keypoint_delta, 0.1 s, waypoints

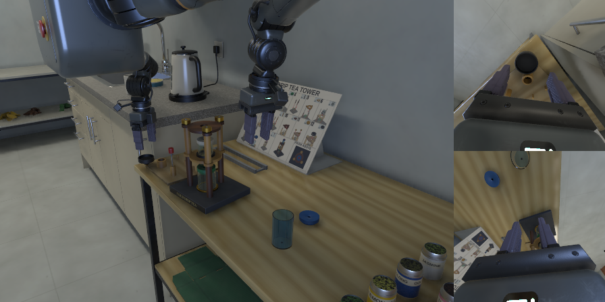R 68 298 822, -8 99 13, -85 0 -52, 37. L -306 450 1201, 1 100 0, 32 0 95, 77. Base. Camera 1312, -1 38 93, 100 2 0

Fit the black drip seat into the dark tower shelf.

R501507462493499506500500497 L496505493497500502502501500 B500500500
